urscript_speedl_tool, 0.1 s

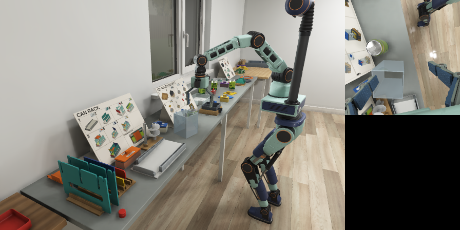R 161 438 1314, 0 100 0, 89 0 -46, 138. Base. Camera 620, -1 35 94, 100 2 0

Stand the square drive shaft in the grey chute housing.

speedl(in_tool([-0.159, 0.021, -0.037, 0.00, -0.03, 0.02]), a=5)
rq_move(1)
set_base([0.000, 0.000, 0.00])
